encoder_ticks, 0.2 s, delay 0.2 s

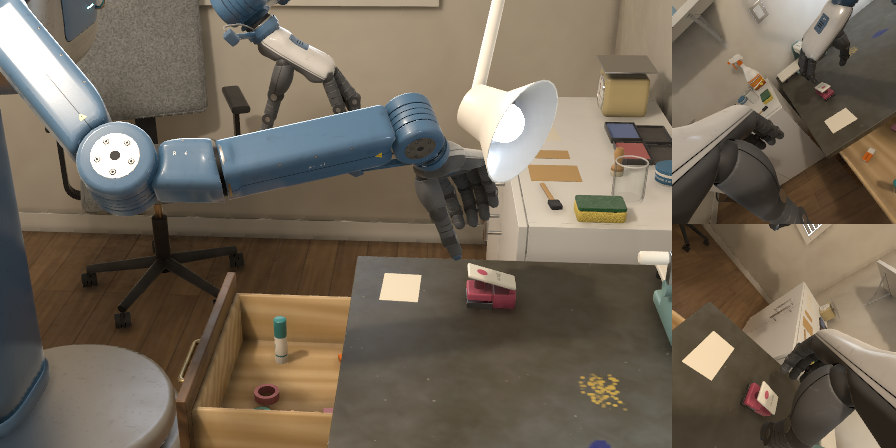R joints 45 31 -35 70 75 -66 -75, 889 -259 902, 34 -2 -94, 15 99 3, 87, tips 21 12 177, 30 121 178, 6 121 178, -18 122 173, -39 125 155. L joints 67 27 -85 123 32 -98 89, 602 -21 996, 0 0 -100, -100 0 0, 136, tips 21 16 175, 30 -149 177, 6 -149 178, -18 -150 173, -40 -147 146. Torso joints 475. Camera 829 -1718 1637, -9 89 -44, 100 9 -2
2564,2406,1645,2847,2903,1297,1192,87,21,12,177,30,121,178,6,121,178,-18,122,173,-39,125,155,2812,2352,1083,3450,2417,933,3065,136,21,16,175,30,-149,177,6,-149,178,-18,-150,173,-40,-147,146,475

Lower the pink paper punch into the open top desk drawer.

2644,2314,1626,2634,2940,1275,961,87,21,12,177,30,121,178,6,121,178,-18,122,173,-39,125,155,2812,2352,1084,3451,2417,932,3066,136,21,16,175,30,-149,177,6,-149,178,-18,-150,173,-40,-147,146,475
